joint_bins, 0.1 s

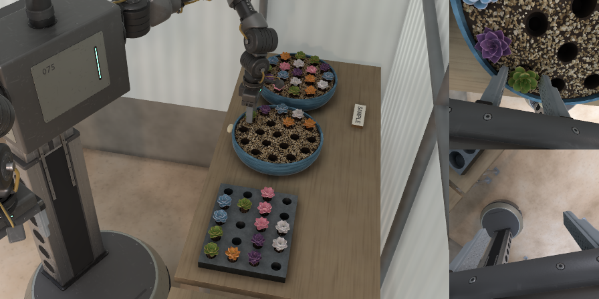R joints -28 142 36 97 -77 43 131, 482 -411 485, 0 0 -100, 0 -100 0, 110. L joints 84 89 -116 114 -60 -12 135, 289 553 85, 0 0 -100, 39 -92 0, 46. Torso joints 820. Base. Camera 1128 -640 1289, -45 57 -69, 77 64 2

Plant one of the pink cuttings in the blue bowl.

128 128 128 128 128 128 128 255 132 126 134 132 118 130 135 107 128 128 128 128
